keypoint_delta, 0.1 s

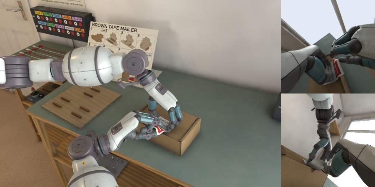R 14 587 588, 84 48 25, 45 -88 19, 10, tips 21 36 153, 23 80 155, 8 54 93. L 48 615 646, 1 100 1, -85 0 52, 30, tips 21 -33 153, 30 -83 155, 6 -83 155. Base. Camera 710, -4 59 81, 100 6 0

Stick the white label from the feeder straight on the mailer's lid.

R502497502501496501497504500t500500500i500500500m500500500 L499511502505500495498499500t502499500i499500500m500500500
